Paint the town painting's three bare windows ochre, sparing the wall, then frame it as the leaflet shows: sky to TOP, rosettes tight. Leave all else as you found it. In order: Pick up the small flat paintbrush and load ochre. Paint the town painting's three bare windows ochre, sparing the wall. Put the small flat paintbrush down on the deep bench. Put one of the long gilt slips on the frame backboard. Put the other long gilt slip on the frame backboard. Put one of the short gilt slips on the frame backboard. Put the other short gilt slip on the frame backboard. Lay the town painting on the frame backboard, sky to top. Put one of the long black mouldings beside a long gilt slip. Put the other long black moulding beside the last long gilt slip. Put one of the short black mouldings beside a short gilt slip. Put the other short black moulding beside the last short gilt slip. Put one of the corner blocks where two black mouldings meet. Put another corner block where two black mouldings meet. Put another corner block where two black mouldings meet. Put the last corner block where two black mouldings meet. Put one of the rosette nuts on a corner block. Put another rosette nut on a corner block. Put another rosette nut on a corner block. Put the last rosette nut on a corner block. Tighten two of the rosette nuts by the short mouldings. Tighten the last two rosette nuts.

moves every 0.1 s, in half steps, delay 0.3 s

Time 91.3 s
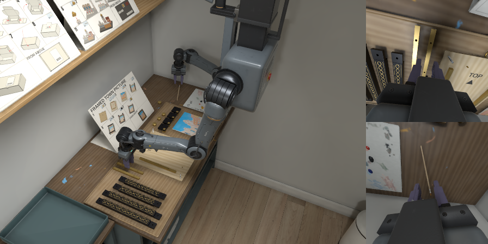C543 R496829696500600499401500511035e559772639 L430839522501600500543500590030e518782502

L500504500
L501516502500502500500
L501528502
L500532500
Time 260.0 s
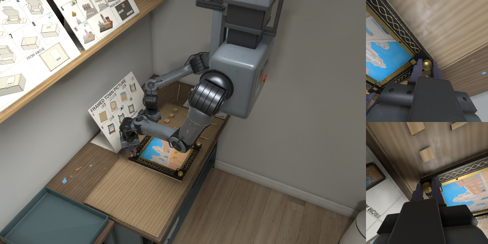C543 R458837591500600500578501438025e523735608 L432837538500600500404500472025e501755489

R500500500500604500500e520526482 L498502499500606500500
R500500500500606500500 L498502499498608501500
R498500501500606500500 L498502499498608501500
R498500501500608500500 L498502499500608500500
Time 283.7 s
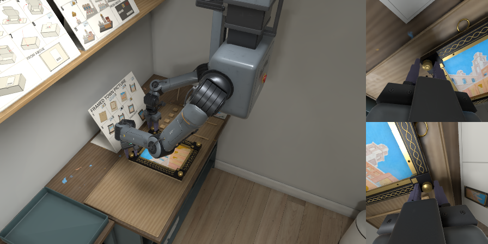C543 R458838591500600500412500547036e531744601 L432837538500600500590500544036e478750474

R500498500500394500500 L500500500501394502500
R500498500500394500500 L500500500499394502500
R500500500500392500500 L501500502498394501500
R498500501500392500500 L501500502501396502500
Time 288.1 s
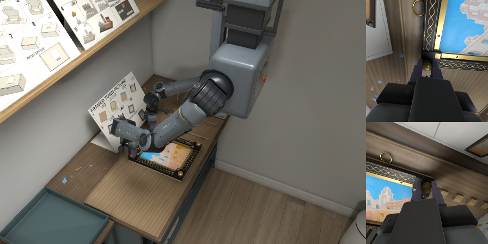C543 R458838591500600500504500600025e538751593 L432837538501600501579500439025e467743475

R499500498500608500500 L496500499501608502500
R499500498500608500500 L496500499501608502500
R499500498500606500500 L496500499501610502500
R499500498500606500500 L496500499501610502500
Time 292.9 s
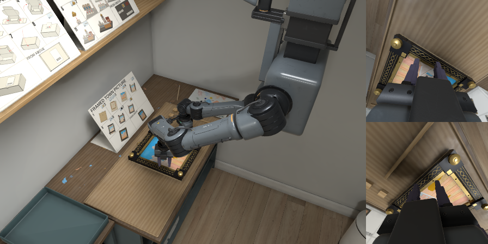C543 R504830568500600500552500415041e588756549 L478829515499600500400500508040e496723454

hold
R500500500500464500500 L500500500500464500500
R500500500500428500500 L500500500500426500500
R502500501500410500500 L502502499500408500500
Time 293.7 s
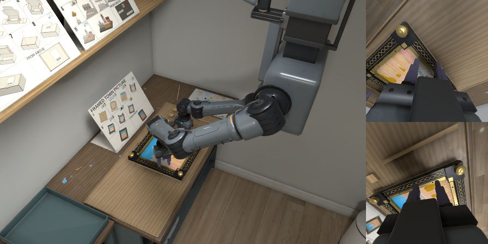C543 R504829569500600500589500455041e590757552 L477829515500600499412500453040e498727453

R500500500500398500500 L500500500500398500500
R500500500500400500500 L502500499500398500500
R500500500498400499500 L500500500501398502500
R500500500498400499500 L500500500501398502500
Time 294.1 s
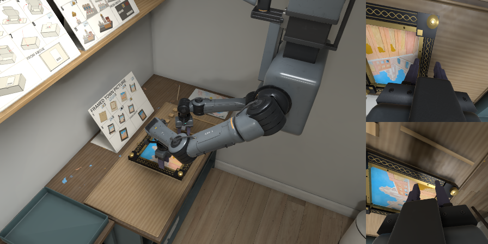C543 R504830569500600500597500522041e591757555 L477829515500600499462499408040e501731452

R498500501500400500500e485490531 L500500500500398500500
R500500500500400500500 L500502500500398500500
R501500502500398500500 L501502502501398502500
R500500500498398499500 L500500500501398502500
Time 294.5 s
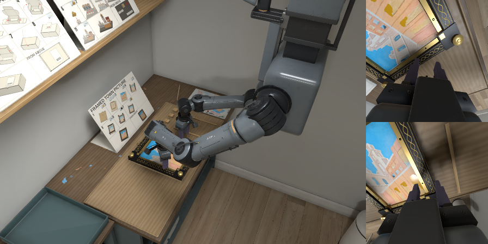C543 R503830568500600500545500589041e589756561 L477829515500600499548500412040e506737451

R500500500498400499500 L499500498500398500500
R498500501500400500500 L498500501500398500500
R501500502500400500500 L502500501501398502500e537530501
R502500499499400498500 L502500499501398502500
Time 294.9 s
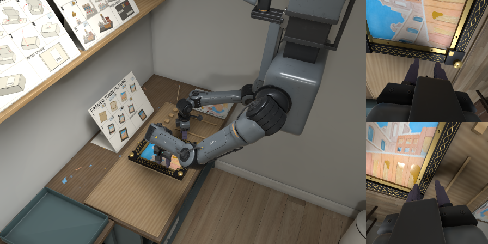C543 R504830569500600500477500597041e586753567 L477829515500600500593500463040e510740450

R502500499499398498500 L500502500500398500500
R498500501498400501500 L498500499500398500500
R498498501498400501500 L501500502501398502500
R502500499500400500500 L502500499501398502500
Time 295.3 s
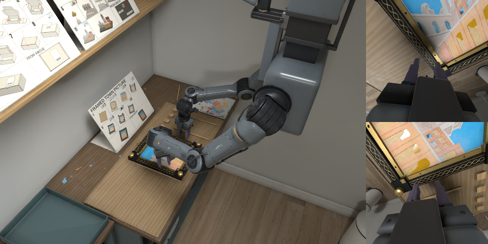C543 R504830569500600501415500553041e581749575 L478829515500600500592501540040e518746451

R500500500500400500500 L500500500501400502500
R500500500499398498500 L500500500501400502500
R498498501499398498500 L500500500501398502500
R500498500498400501500 L500500500501398502500
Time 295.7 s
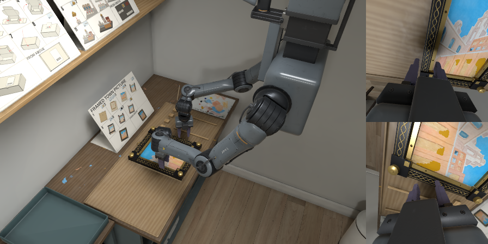C543 R504830569500600500403500478041e577743582 L477829515500600500535501593040e527752452

R500500500498400501500 L500500500501400502500
R500500500500398500500 L500500500501400502500
R500500500500398500500 L500500500501400502500
R500500500500398500500 L501500502501408502500
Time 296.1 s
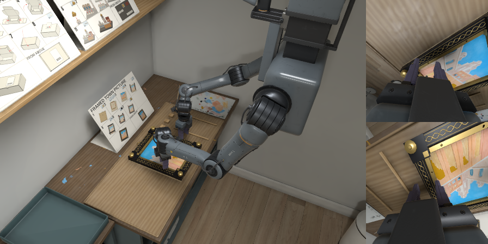C543 R503829569500600500447500415041e572738587 L477829515500600499458500591040e536756454

R500500500500400500500e487482507 L504500499500420500500
R500498500498408501500 L518500491500444500500
R504500499498420501500 L535500483501464502500
R520500491500444500500 L548502477501470502500
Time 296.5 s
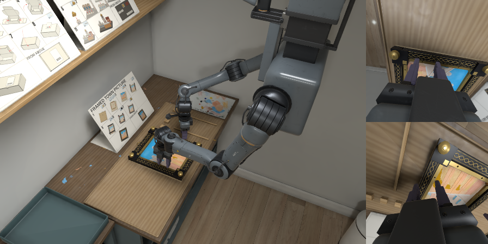C543 R504830569500600500523500403041e569732590 L477829515500600500407500537040e542757455

R536500480500464500500 L551500474500470500500
R548500477500470500500 L553502474499468498500
R552500476500468500500 L552502478500468500500
R551500474500468500500 L548500479500472500500
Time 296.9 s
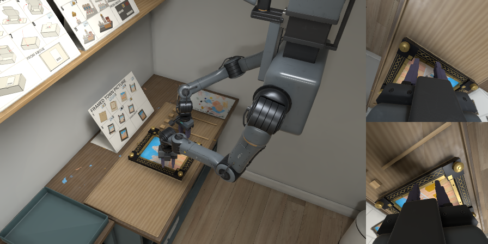C543 R505829568500600500574500432041e568729593 L484829512499600500400499503040e551760451

R551500474499468498500 L540500479500476500500
R548498477499470498500 L522500488500486500500
R541498481500476500500
R522500490500486500500
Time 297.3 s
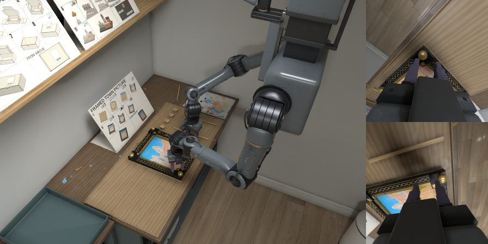C543 R516829563500600500588500452041e574730598 L496829507500600500402500479040e561761445

L500500500
hold
hold
R500512500e505510495 L500512500
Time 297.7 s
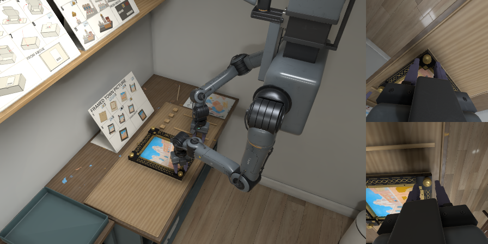C543 R525829559500600500595500469041e578731601 L499829505500600500404500473040e563762443

R498524499 L500524500
R499526498 L500526500
R500520500 L499520498e493500498
R500518500 L500518500
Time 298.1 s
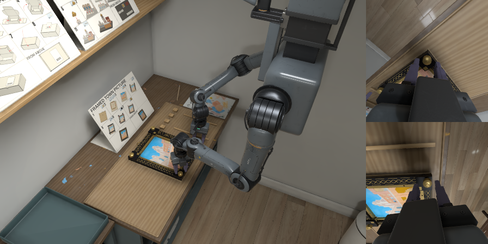C543 R525831559500600500595500469041e578731601 L499831505500600500404500473040e563762443

R499518498 L499518498
L500512500
L500504500
R501500502
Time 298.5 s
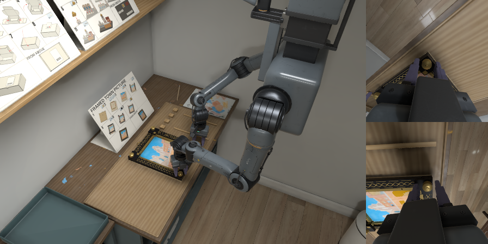C543 R525836558500600500595500469041e578734598 L499836505500600500404500473040e562762443

hold
hold
hold
R500500500500500500460 L500500500498498501460
hold
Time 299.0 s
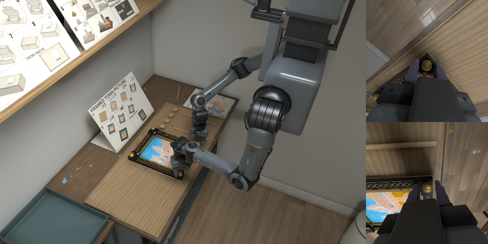C543 R525837558500600500595500469041e578734598 L499837505500600500404500473040e562762443

L500500500500500500500
hold
hold
hold
R500500500500524500500 L500500500500526500500
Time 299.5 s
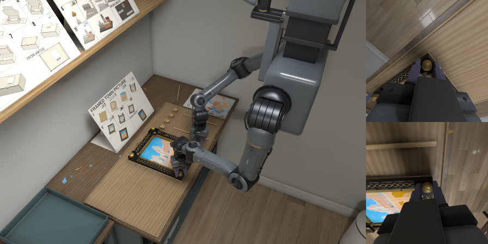C543 R525837558500600500595500469025e578734598 L499837505500600500404500472026e562762443

R500500500500568500500 L500500500500570500500
R499500498500598500500 L500500500500598500500
R499500498500608500500 L500500500500606500500
R498500499500608500500 L500500500500606500500
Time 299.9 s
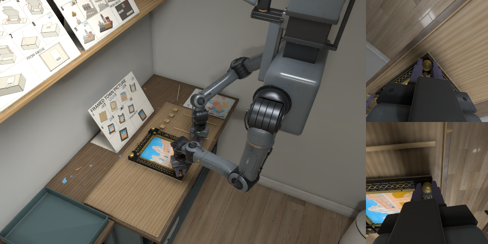C543 R525837558500600500589500455025e580735597 L499837505500600500401500488025e561762442

R498500501501606502500e530530480 L500500500500606500500
R498500501501606502500 L500500500500606500500e463496493
R498500501500608500500 L500500500500606500500
R498500499500608500500 L500500500500608500500
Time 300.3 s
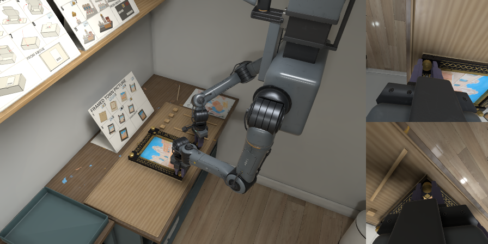C543 R525837558500600500528500404025e586741594 L499837505500600500423500564025e556761440

R498500499500608500500 L498500501498608501500
R498500501500608500500 L498500501500606500500e444486492
R498500501500606500500 L498500501500606500500
R498500501500606500500e528528458 L498500501500606500500
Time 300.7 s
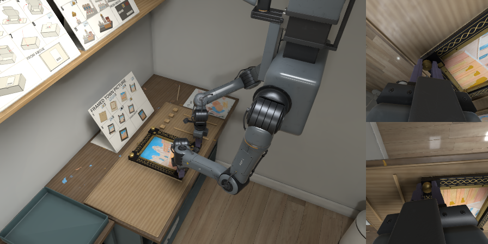C543 R525837558500600500457500409025e590746590 L499837505500600500485500599025e549761439

R498500501500608500500 L498500499500606500500
R499500498500608500500 L498500499501606502500
R500500500500608500500 L498500499501608502500
R500500500500606500500 L498500499500606500500
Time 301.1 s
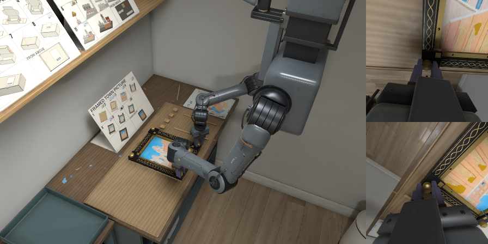C543 R525837558500600500405500470025e596752582 L499837505500600500563500578025e537757437

R500500500500606500500 L498500499500606500500
R500500500500606500500 L498500499500606500500
R500500500499606498500 L498500499499606502500
R502500499499606498500 L498500499501606502500
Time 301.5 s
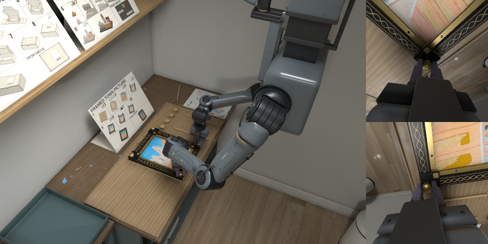C543 R525837558499600500414500551025e603757572 L499837505501600500600499506025e525751435

R501500498500608500500 L498500499500608500500
R501500498500608500500 L498500501500606500500
R501500498500606500500 L498500501501606502500
R501500498500604500500 L498500501501606502500
